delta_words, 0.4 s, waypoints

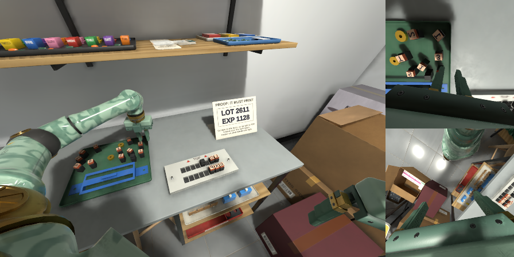R 287 287 51, 0 100 -1, -90 0 43, 110. L -242 451 459, 0 100 -1, 99 0 11, 26. Base. Head 26 40. Camera 1344, 0 64 76, 100 0 0

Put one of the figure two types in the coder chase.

R right 0 tipaway 0 L left 86 down 9 away 36 ccw 20 B500500500 E499500
